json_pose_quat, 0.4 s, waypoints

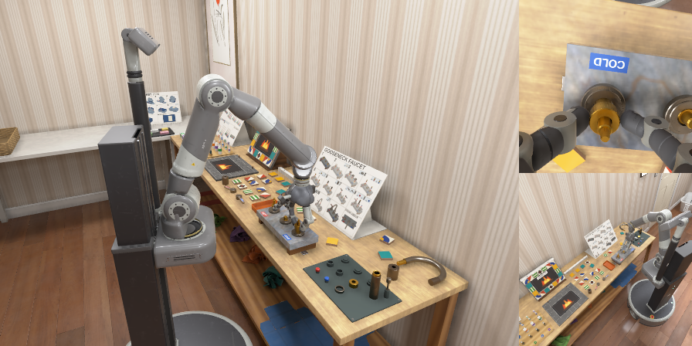R 491 57 106, -2 4 -100, -36 93 5, 29, tips 0 -28 176, 30 124 157, 0 25 178, -30 125 157. Base. Camera 159 -1099 822, 14 91 -39, 99 -16 -1
{"arm": {"position": [0.491, 0.057, 0.106], "rotation": [0.006, 0.184, -0.983, -0.022], "gripper": 0.029, "thumb": [0.000, -0.028, 0.176], "index": [0.030, 0.124, 0.157], "middle": [0.000, 0.025, 0.178], "ring": [-0.030, 0.125, 0.157]}, "base": [0.000, 0.000, 0.000]}

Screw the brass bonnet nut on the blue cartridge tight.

{"arm": {"rotation": [0.002, -0.006, -1.000, -0.023], "gripper": 0.018, "thumb": [0.000, -0.021, 0.174], "index": [0.030, 0.122, 0.159], "middle": [0.000, 0.014, 0.175], "ring": [-0.030, 0.122, 0.159]}}
